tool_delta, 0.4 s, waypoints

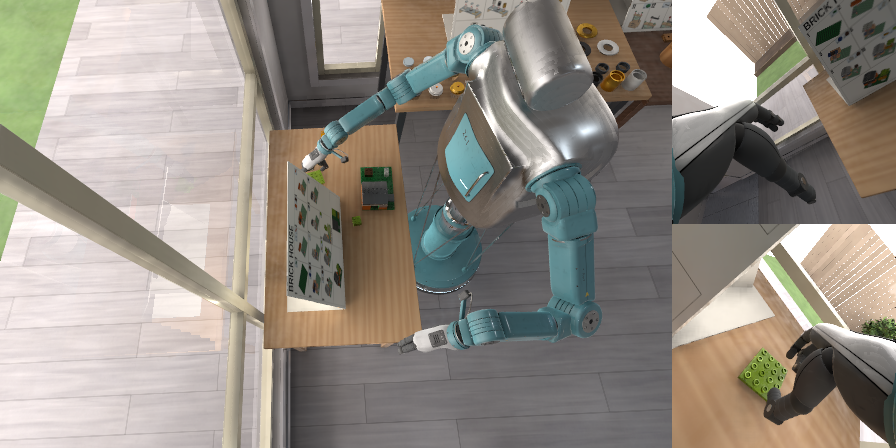R -119 1302 743, -1 100 0, -93 -1 -36, 35, tips 15 12 111, 15 81 112, 7 44 74. L 208 1050 81, 0 100 0, 97 0 26, 96, tips 15 12 123, 21 -106 124, 4 -106 125. Base. Camera 1332, -2 93 37, 100 2 0

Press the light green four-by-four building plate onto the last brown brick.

R508499509501501500501t500500500i500500500m500500500 B500500500
